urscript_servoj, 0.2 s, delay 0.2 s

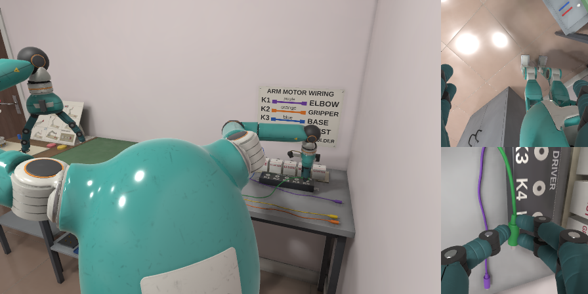R joints 90 35 113 108 -64 -88 -82, 250 -671 902, 23 -22 -95, 69 -65 32, 5, tips 0 -13 145, 12 10 146, -12 10 146. L joints 115 82 -61 112 -58 109 -26, 366 244 1179, 0 0 -100, 0 -100 0, 126, tips 0 75 145, 12 -74 147, -12 -74 147. Torso joints 461. Base. Camera -541 104 1453, 85 -39 -36, -42 -91 -1
servoj([1.5770, 0.6187, 1.9649, 1.8791, -1.1145, -1.5311, -1.4318]) # right
rq_move(245) # right
set_thumb([0.000, -0.013, 0.145]) # right
set_index([0.012, 0.010, 0.146]) # right
set_middle([-0.012, 0.010, 0.146]) # right
servoj([2.0066, 1.4395, -1.0603, 1.9611, -1.0178, 1.9032, -0.4622]) # left
rq_move(0) # left
set_thumb([0.000, 0.075, 0.145]) # left
set_index([0.012, -0.074, 0.147]) # left
set_middle([-0.012, -0.074, 0.147]) # left
set_torso([0.461])
set_base([0.000, 0.000, 0.0000])

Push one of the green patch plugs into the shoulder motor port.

servoj([1.5448, 0.5637, 2.0232, 1.8740, -1.0148, -1.4717, -1.4542]) # right
rq_move(255) # right
set_thumb([0.000, 0.003, 0.138]) # right
set_index([0.012, -0.003, 0.141]) # right
set_middle([-0.012, -0.002, 0.141]) # right
servoj([2.0055, 1.4405, -1.0603, 1.9611, -1.0180, 1.9024, -0.4636]) # left
set_base([0.000, 0.000, -0.0005])
